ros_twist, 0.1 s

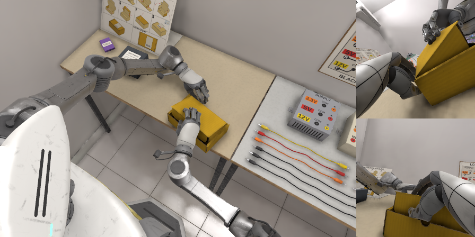R 523 44 905, 63 54 -56, 72 -13 69, 35, tips 14 25 134, 25 74 135, 7 78 135, -11 81 132. L 656 45 842, -16 -51 -84, 12 84 -53, 20, tips 16 -32 134, 25 -68 135, 7 -69 135, -11 -43 71. Base. Camera 122 -209 1751, 40 28 -88, 55 -84 -2

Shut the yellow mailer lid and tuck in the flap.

right_twist: {linear: {x: -0.003, y: 0.005, z: -0.002}, angular: {x: 0.00, y: 0.00, z: 0.00}}
right_gripper: {position: 0.020}
right_thumb: {thumb_x: 0.000, thumb_y: 0.000, thumb_z: 0.000}
right_index: {index_x: 0.000, index_y: 0.000, index_z: 0.000}
right_middle: {middle_x: 0.000, middle_y: 0.000, middle_z: 0.000}
right_ring: {ring_x: 0.000, ring_y: 0.000, ring_z: 0.000}
left_twist: {linear: {x: 0.010, y: 0.009, z: -0.001}, angular: {x: 0.00, y: 0.00, z: 0.00}}
left_gripper: {position: 0.020}
left_thumb: {thumb_x: 0.000, thumb_y: 0.000, thumb_z: 0.000}
left_index: {index_x: 0.000, index_y: 0.000, index_z: 0.000}
left_middle: {middle_x: 0.000, middle_y: 0.000, middle_z: 0.000}
left_ring: {ring_x: 0.000, ring_y: 0.000, ring_z: 0.000}
cmd_vel: {linear: {x: 0.000, y: 0.000}, angular: {z: 0.00}}
